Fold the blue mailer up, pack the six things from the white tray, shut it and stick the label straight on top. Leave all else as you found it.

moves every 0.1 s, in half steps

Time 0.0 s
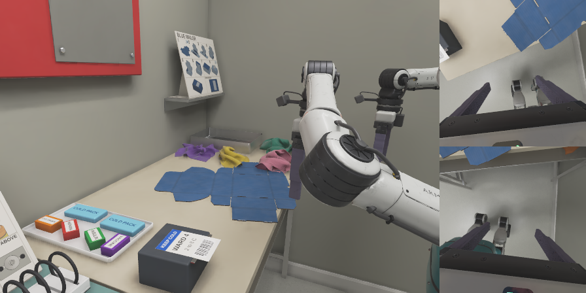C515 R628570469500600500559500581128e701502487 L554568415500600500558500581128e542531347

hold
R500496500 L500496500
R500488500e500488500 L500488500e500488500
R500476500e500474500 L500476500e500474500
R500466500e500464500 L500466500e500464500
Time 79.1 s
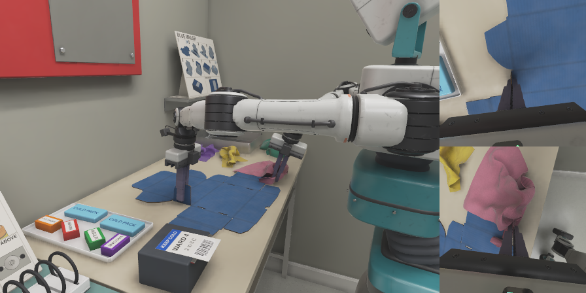C515 R556602514480596519592526469004e629520544 L471601463494600503546500589002e503520393

R492498517
hold
hold
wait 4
R502500498
hold
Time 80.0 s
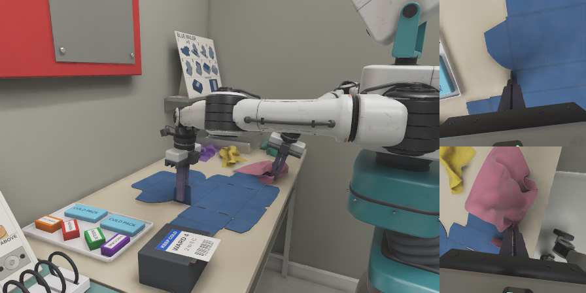C515 R555602516479596520591526469004e629520544 L471601463494600503545500589002e503520393

hold
hold
L500496500500500500528
L500488500
L500460500
L500432500
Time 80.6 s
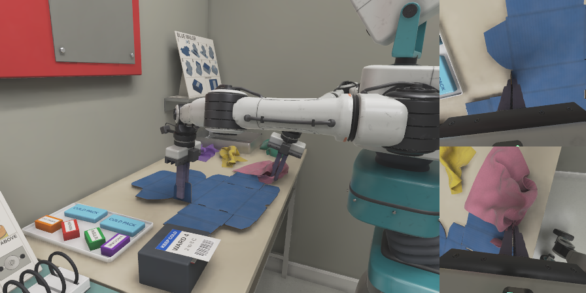C515 R555602516479596520591526469004e629520544 L471597464494600503546500589010e503518392

L502420502
L507426511502504500495
L523452541505516505500
L541480572509526509489
L550500592513530512500
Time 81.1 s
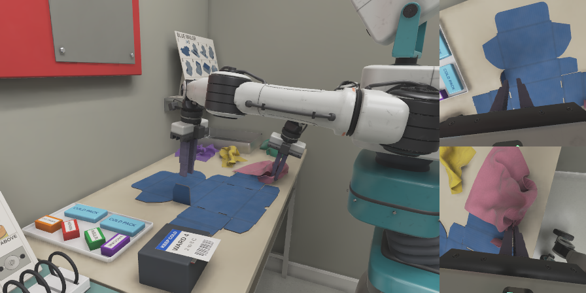C515 R555602516479596520591526469004e629520544 L476582472491599508555498583019e504511395

L549506596513532512494
L550510594513532512500
L552510594514532512496
L553510596514532512500
L551508596514532512500
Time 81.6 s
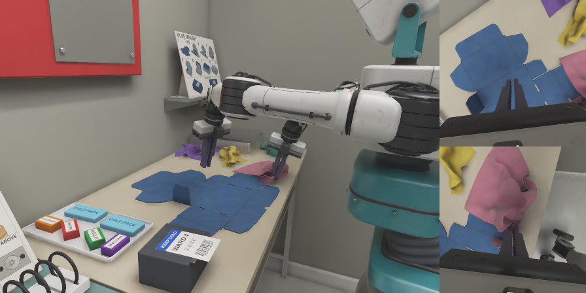C515 R555602516479596520591526469004e629520544 L490584499484596524578497562008e512514409

L551508596514532512500
L550512592513530512492
L542530574511526512500
L531550553509518509500
L512562528505510505500
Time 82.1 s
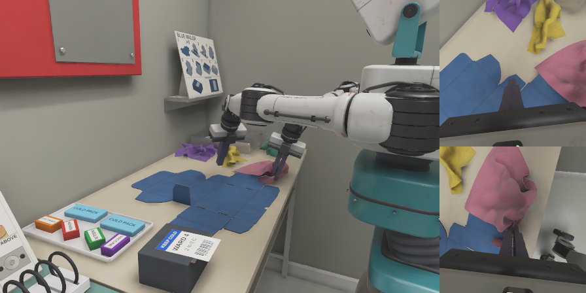C515 R555602516479596520591526469004e629520544 L502591521482591537592501540000e524520422

L503566510
L498550502502500500500
L500528498
L498518498
L500518500
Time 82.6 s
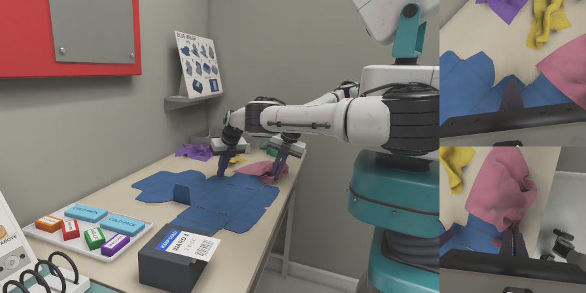C515 R555602516479596520591526469004e629520544 L502603522483591539592501539000e526527423

L500518500
R500502500 L500524500
R506502499
R510504497
R514504498
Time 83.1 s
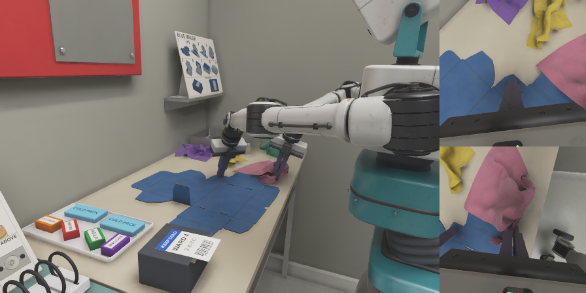C515 R556602515479596520591527469004e630520544 L502603522482590539592501539000e527528423

R516502498
R516504498 L500524500
R518504498
R520504499
R523506497e510492501
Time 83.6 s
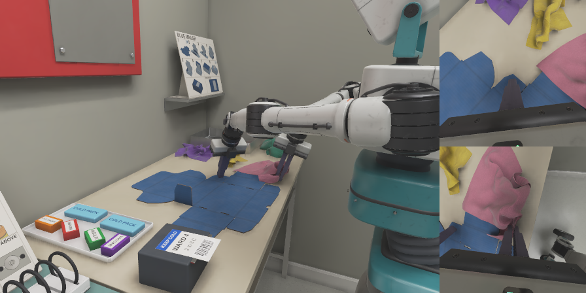C515 R559602515478595520591528469005e634520545 L502603523482590540592501539000e527528424

R525506495
R527504494
hold
hold
hold
hold
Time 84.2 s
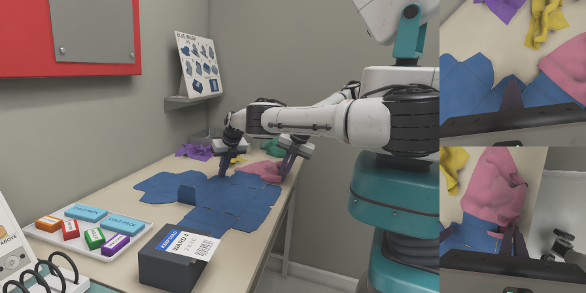C515 R561602514477595521590529468005e635519545 L504603523484590540592500538000e527528424

hold
R521508493
R526508489
R530508488
R532508486
R532508484
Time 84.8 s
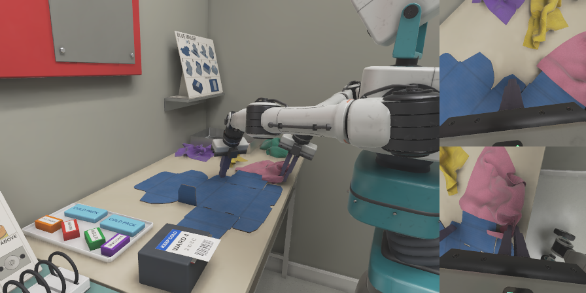C515 R563601513476595521590530468007e637520545 L504603523484590540592499538000e527528424

R532508484
R533508482
R535508483
hold
hold
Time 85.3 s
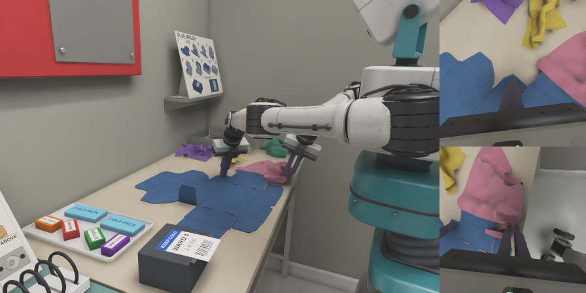C515 R566601511475594522589531468009e638520545 L505603523485591540593499538000e527528424

hold
hold
hold
R516508500
R507508511
R500508516
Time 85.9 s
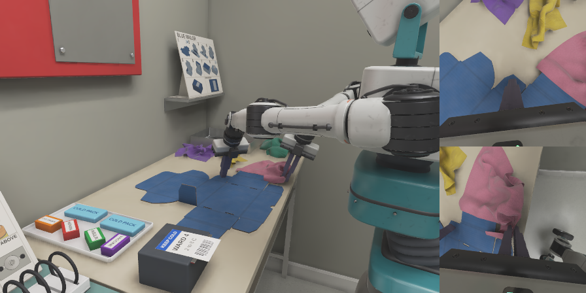C515 R564602513476595521590529468005e638520545 L505603523485590540593499538000e527528424

R497506520
R493504523
R488504527
R490502529
R494500531
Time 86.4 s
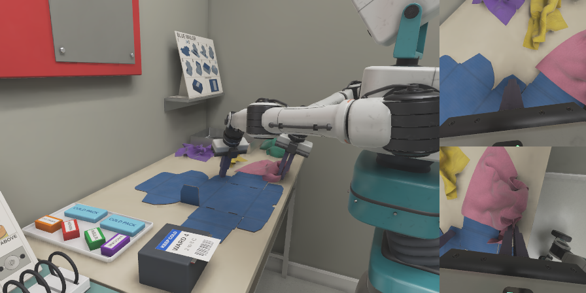C515 R562602519479596520591526469004e638519545 L504603523484590540592499538000e527528424

R502500533
R505502535
R509502536
R511500534
R511500534
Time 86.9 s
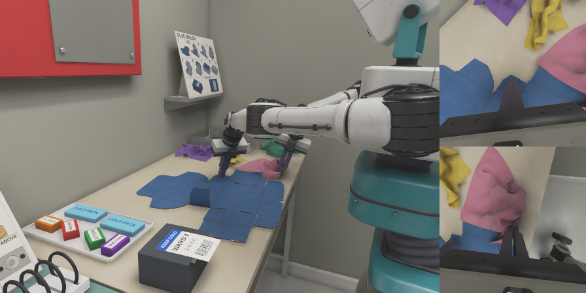C515 R563601528478596519591527469004e644519545 L504603524483590541592500538000e527528424

R511502534
R509502521
R509504511
hold
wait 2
R507500505501500496540
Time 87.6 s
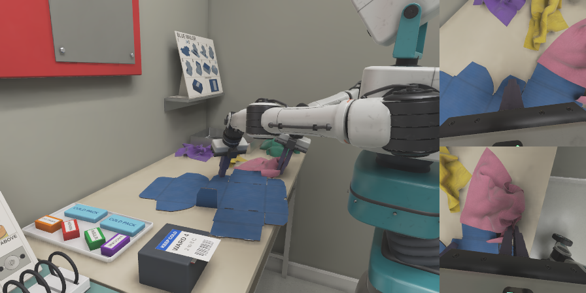C515 R563601531478596519591528469004e647519544 L504603524483590541592500538000e527528424

R507496505
R508494503
R506492503 L487520490
R507474505 L487494490
R499452504 L489462488496498501514
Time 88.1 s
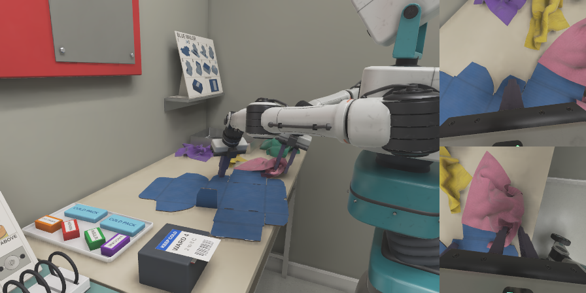C515 R565598531479596520591526469041e648518544 L503602523483590539592501539000e526527423

R496442499500498498500 L500436482496496497507
R490444501500492498509e494476499 L511434463495490495519
R460462511501468494500e469478504 L519456434489484492500
R431484521502442488508e439482504 L525478407485478490530
R416496525502430486500 L527488395484474488500e453464443
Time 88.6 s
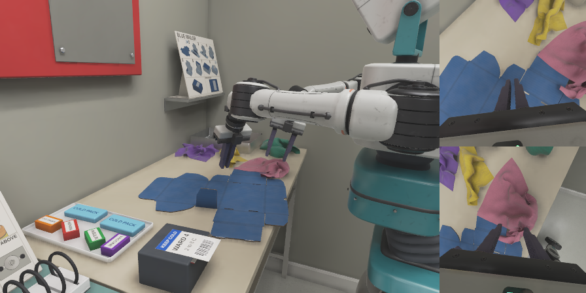C515 R556586534480597515597522492061e641512545 L506589509483594531587499550004e515516413

R412496526504426486508 L527488393484472486540
R412498524504424488500 L531484393482472485525
R414502524502424488508 L531488391482474485519
R414502526502426488500 L531488393482474487500
R418504525504428488500 L530494397482474487508
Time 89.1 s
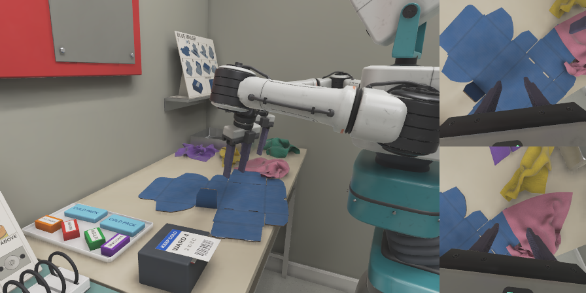C515 R532585540486599504580509559077e616512541 L515585479489598514571498570062e506508398

R439520520503446492500 L524518412486478488500
R466536513503468496500 L519548434489484490500
R487528508504486499500 L511572465493492495500
R495510503504496501505 L503578490
R500502500 L502558498
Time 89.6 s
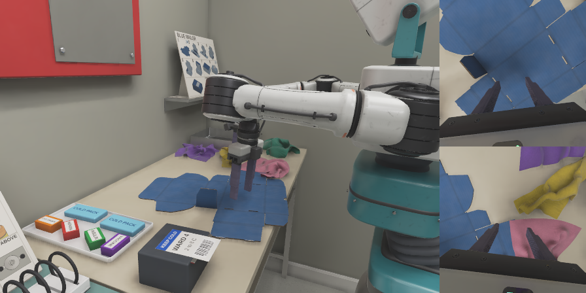C515 R522590543490599502561505579077e604515537 L519598465494600505562500579070e503513392

L502532500
L500520500
L500520500
L500520500
L500522500
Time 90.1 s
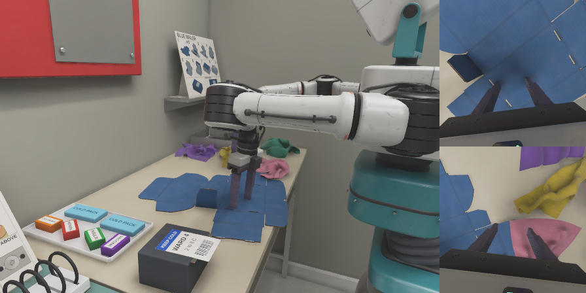C515 R522590543489599502561505579082e604515537 L519604465494600505562500579070e503517392

hold
R498504502498500500503
hold
hold
hold
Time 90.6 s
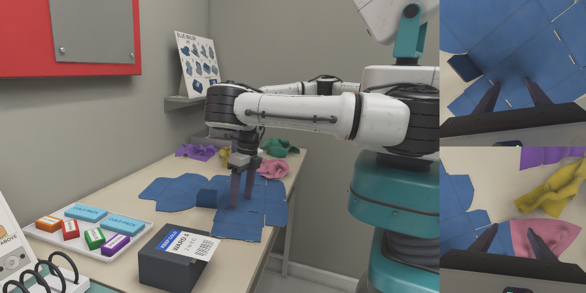C515 R523590543489599502561505579082e604515537 L519604465494600505562500579070e503517393

R498502502500500500495
L500522500
hold
R500502502500502500504
R500502502500502500514
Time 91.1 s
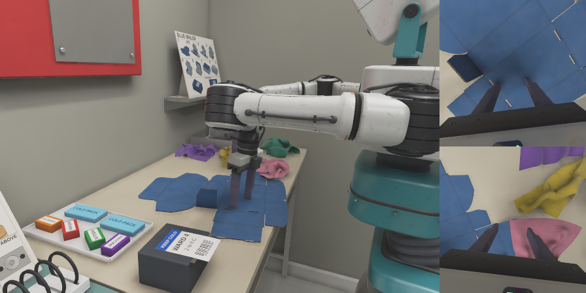C515 R523590543489599502561505579079e604515537 L519604465494600505562500579070e503517393

hold
R504510515500498498493
R517524535503498496500
R527534550503500496484
R531536555505500497500
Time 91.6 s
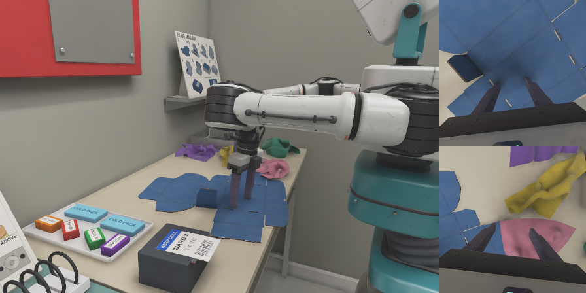C515 R527595551491600504561503579091e606517538 L519604465494600505562500579070e503517393

R526536548505500497468
R517536535
R509534521500500498500
R503532510
R499522504502500500485
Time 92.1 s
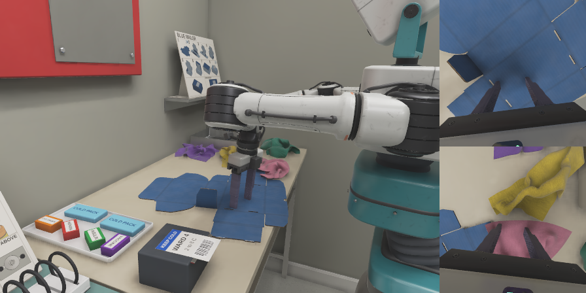C515 R531603557493600505561500579062e607521538 L519604465494600505562500579070e503517393

R503512506
R505506509500500500490
R507506511498500498490
R507506509500500498490
R505506509500500500490
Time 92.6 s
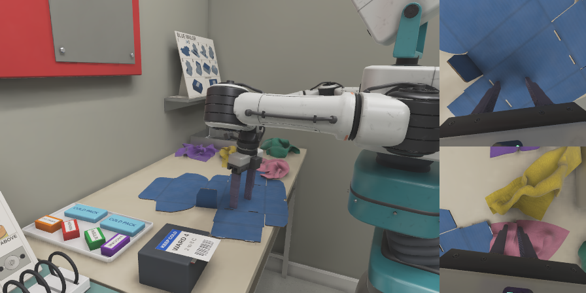C515 R532604559493600506561500579027e608521539 L519604465494600505562500579070e503517393

R505506511500500500490
R507506511500500500490
R505506509500500498491
R505506509500500498491
R503506506500500500494
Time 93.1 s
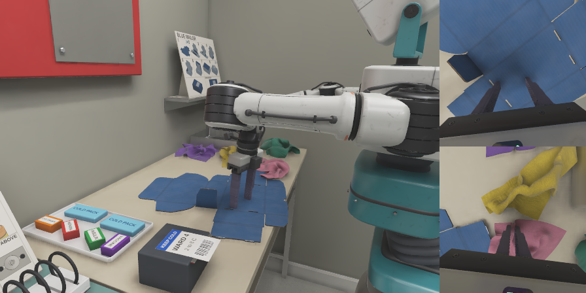C515 R534604561493600506561500579010e609521539 L519604465494600505562500579070e503517393

R505506509500500500494
R505504509500500500495
R505502507500502498495
R507492505500502498495
R512480502500500500500
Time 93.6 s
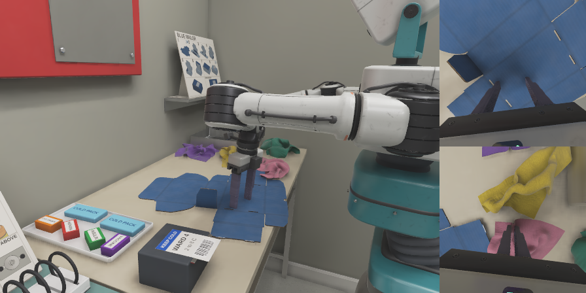C515 R536603563493600506561499579009e611521540 L519604465494600505562500579070e503517393

R520472501
R528470500
R535476495
R546486490
R552496489
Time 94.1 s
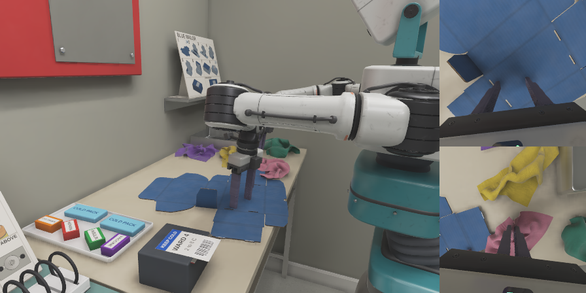C515 R546596561492599507561499579009e622517543 L519604465494600505562500579070e503517393

R552504489
R540518491
R519534497e514504502
R506532501498500498515
R500512502
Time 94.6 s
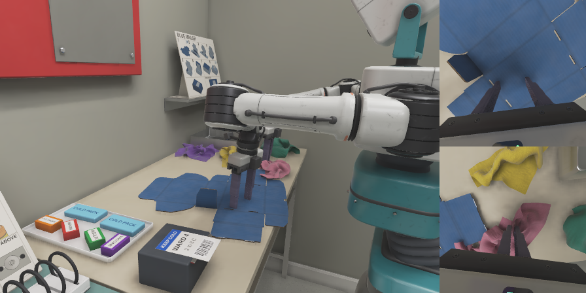C515 R553601560493600506561500579009e631518544 L519604465494600505562500579070e503517393

R498498500500500500536
R498492500
R498478502498500500540
R498458502498500500527
R492446499500498500512
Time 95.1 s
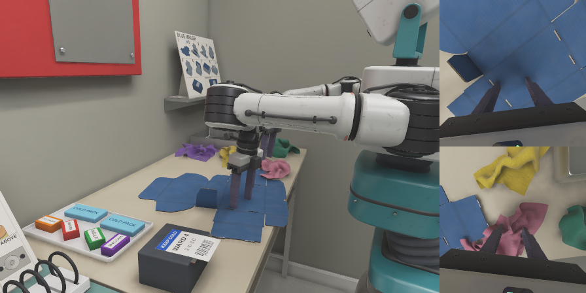C515 R553595559493600505561500579053e631516544 L519604465494600505562500579070e503517393

R481446489498494500500
R463458477496490501500
R442476464494484503500
R430490454492480503500
R428496452494478503500
